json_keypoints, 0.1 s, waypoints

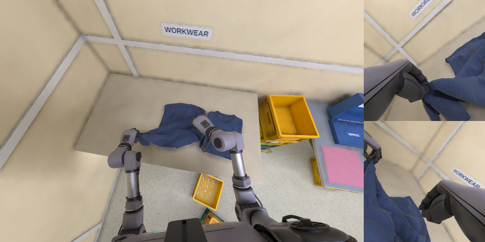R 433 -101 273, 28 15 -95, 82 47 32, 0, tips 10 45 122, 21 53 125, 5 55 128, -11 51 121, -29 52 109. L 435 252 188, 26 0 -96, -96 13 -26, 0, tips 15 -49 121, 22 -60 126, 5 -58 125, -11 -53 122, -29 -54 109. Base. Camera 216 -6 934, 36 -4 -93, -11 -99 0
{"right": {"points": [399.8, -119.4, 387.1, 424.9, -105.9, 270.1, 441.4, -96.5, 276.4], "thumb": [9.8, 45.4, 122.0], "index": [21.0, 53.4, 125.2], "middle": [5.0, 54.9, 127.6], "ring": [-11.1, 51.0, 121.5], "little": [-29.0, 51.6, 109.1]}, "left": {"points": [403.8, 251.2, 303.4, 425.8, 252.9, 185.0, 445.0, 250.4, 190.2], "thumb": [15.0, -48.6, 120.8], "index": [21.6, -60.1, 125.8], "middle": [5.0, -58.4, 125.1], "ring": [-11.3, -53.0, 121.6], "little": [-29.4, -53.6, 109.1]}, "base": [0.0, 0.0, 0.000]}

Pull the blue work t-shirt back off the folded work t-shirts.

{"right": {"points": [399.8, -119.3, 376.3, 424.8, -105.9, 259.3, 441.3, -96.5, 265.6], "thumb": [9.2, 44.1, 122.3], "index": [21.2, 54.5, 125.9], "middle": [5.0, 53.3, 126.8], "ring": [-11.2, 50.9, 121.8], "little": [-29.2, 51.5, 109.1]}, "left": {"points": [403.8, 251.2, 293.0, 425.8, 253.0, 174.6, 444.9, 250.5, 179.8], "thumb": [21.6, -79.9, 99.2], "index": [19.5, -34.6, 114.4], "middle": [5.0, -45.3, 118.9], "ring": [-11.4, -53.3, 121.5], "little": [-29.6, -53.5, 109.2]}, "base": [0.1, 0.0, 0.000]}
